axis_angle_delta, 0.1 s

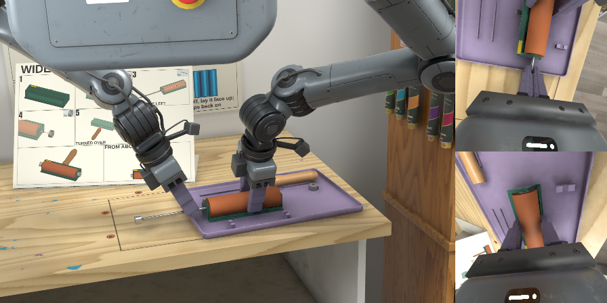R 395 -144 876, 38 11 -92, -88 -26 -39, 40. L 362 -19 878, 12 -42 -90, -96 -28 0, 4. Base. Camera -947 -81 1444, 94 -1 -33, -3 -100 -4

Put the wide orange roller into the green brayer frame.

right position: 0.0 0.0 0.1; rotation: 0.94 -0.09 0.32 0.1; gripper: 3.4
left position: 0.4 -1.2 0.0; rotation: 0.45 -0.67 0.59 0.1; gripper: 0.0
base: 0.0 0.0 0.0
